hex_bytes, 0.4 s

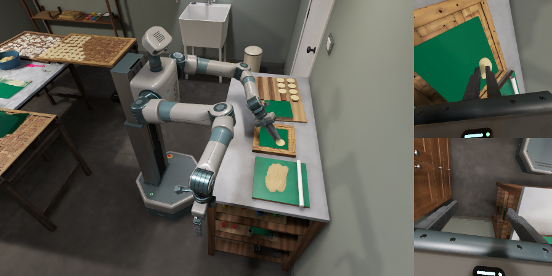R -26 922 439, 0 100 0, 26 0 96, 128. L 404 1063 1005, 57 75 -34, 64 -67 -38, 14. Base. Camera 1971, -1 72 69, 100 1 0

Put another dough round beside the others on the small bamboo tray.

7FF7FC8038008008000009F08105D680C8497A2E45800800800
